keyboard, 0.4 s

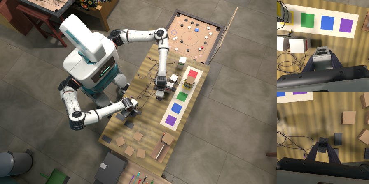R -137 1348 296, 4 100 0, -65 3 -76, 37. L 73 1331 418, 2 100 -5, -22 -4 -97, 49. Base. Camera 1416, -7 95 32, 100 7 0

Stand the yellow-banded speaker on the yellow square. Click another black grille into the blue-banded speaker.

R> d6 r74 w17 q14 l7 x37 L> a28 r71 w12 k6 e14 l3 x10
